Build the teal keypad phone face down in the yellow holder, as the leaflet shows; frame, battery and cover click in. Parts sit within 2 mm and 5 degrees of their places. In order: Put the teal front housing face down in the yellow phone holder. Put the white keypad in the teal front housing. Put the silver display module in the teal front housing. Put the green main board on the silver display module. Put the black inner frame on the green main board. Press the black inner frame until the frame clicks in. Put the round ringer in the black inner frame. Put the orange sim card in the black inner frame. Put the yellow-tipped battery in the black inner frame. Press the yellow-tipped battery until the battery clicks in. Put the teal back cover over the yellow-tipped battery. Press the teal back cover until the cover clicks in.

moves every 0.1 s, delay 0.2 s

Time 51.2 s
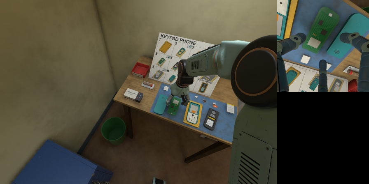C555 R550657346500600500410500544073t500455647i539522646m461522646e552535282

hold
R501514500
R501527500
R501528500500499500500
R501520500
R500513499
R500507500
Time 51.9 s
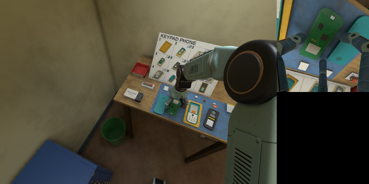C555 R550666346500600500410500544073t500455647i539522646m461522646e552539286

R500503500
hold
hold
hold
Rt500512500i490494500m510494500
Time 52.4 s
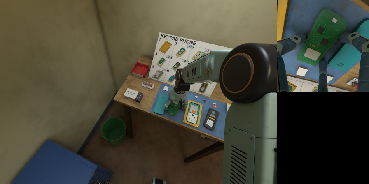C555 R550670346500600500410500543073t500455647i539522646m461522646e552541288

hold
Rt500512500i490494500m510494500
Rt500502500i496497500m504497500
Rt500504499i495496499m505496499
hold
Rt500504499i495496498m505496498
